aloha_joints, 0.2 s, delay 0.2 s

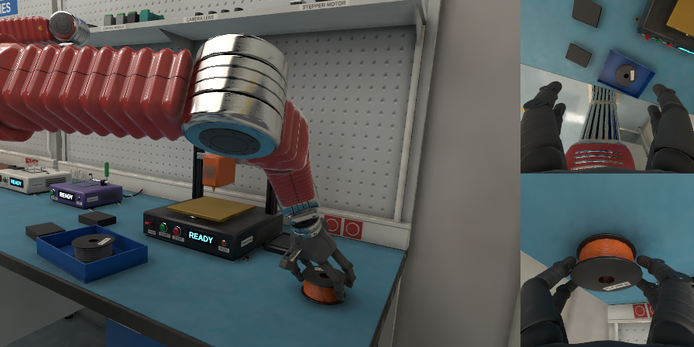R joints 52 95 -77 93 -113 39 137, 423 -702 888, 42 -27 -87, 55 84 0, 88, tips 19 -53 147, 18 51 147, -18 50 147, -18 -53 147. L joints 113 10 -87 84 -71 98 -14, 471 -30 1184, 0 0 -100, 0 -100 0, 126, tips 18 74 147, 18 -74 147, -18 -74 147, -18 74 147. Torso joints 471. Camera -307 -698 1226, 97 20 -15, 21 -98 6
[1.967, 0.177, -1.521, 1.462, -1.231, 1.717, -0.251, 1.00, 0.018, 0.074, 0.147, 0.018, -0.074, 0.147, -0.018, -0.074, 0.147, -0.018, 0.074, 0.147, 0.906, 1.656, -1.348, 1.625, -1.965, 0.679, 2.397, 0.69, 0.019, -0.053, 0.147, 0.018, 0.051, 0.147, -0.018, 0.050, 0.147, -0.018, -0.053, 0.147, 0.471]

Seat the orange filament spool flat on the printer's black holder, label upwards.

[1.966, 0.178, -1.521, 1.463, -1.231, 1.716, -0.251, 1.00, 0.018, 0.074, 0.147, 0.018, -0.074, 0.147, -0.018, -0.074, 0.147, -0.018, 0.074, 0.147, 0.933, 1.712, -1.293, 1.684, -1.921, 0.751, 2.360, 0.58, 0.019, -0.023, 0.144, 0.018, 0.006, 0.137, -0.018, 0.007, 0.139, -0.018, -0.007, 0.138, 0.472]
